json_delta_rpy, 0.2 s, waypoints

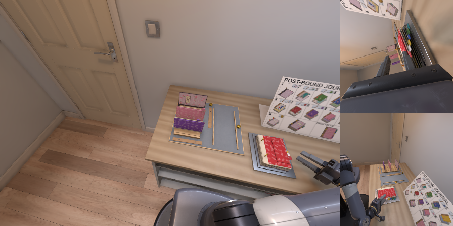R 413 -367 91, 65 73 -19, -8 -19 -98, 36. Base. Camera 15 168 732, 62 14 -77, 22 -97 0

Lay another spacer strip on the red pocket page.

{"arm": {"position": {"x": 17.5, "y": 22.9, "z": 27.6}, "rotation": {"roll": -1.5, "pitch": 7.9, "yaw": -3.1}}}
